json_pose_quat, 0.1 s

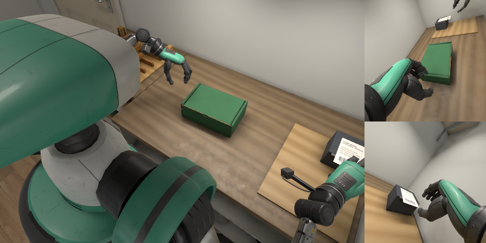R 467 -487 995, 67 -24 -70, 66 -23 71, 33, tips 15 22 124, 21 71 125, 4 71 125, -12 72 122, -27 74 109. L 503 153 1001, -15 -23 -96, -62 78 -8, 42, tips 15 -18 124, 21 -76 125, 4 -75 125, -12 -75 122, -27 -77 109. Base. Camera -38 -303 1610, 48 40 -78, 60 -80 -5
{"right": {"position": [0.467, -0.487, 0.995], "rotation": [0.318, 0.751, 0.534, 0.221], "gripper": 0.033, "thumb": [0.015, 0.022, 0.124], "index": [0.021, 0.071, 0.125], "middle": [0.004, 0.071, 0.125], "ring": [-0.012, 0.072, 0.122], "little": [-0.027, 0.074, 0.109]}, "left": {"position": [0.503, 0.153, 1.001], "rotation": [0.111, 0.323, -0.936, 0.083], "gripper": 0.042, "thumb": [0.015, -0.018, 0.124], "index": [0.021, -0.076, 0.125], "middle": [0.004, -0.075, 0.125], "ring": [-0.012, -0.075, 0.122], "little": [-0.027, -0.077, 0.109]}, "base": [0.000, 0.000, 0.000]}

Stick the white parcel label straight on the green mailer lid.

{"right": {"position": [0.473, -0.490, 0.985], "rotation": [0.332, 0.745, 0.530, 0.230]}}
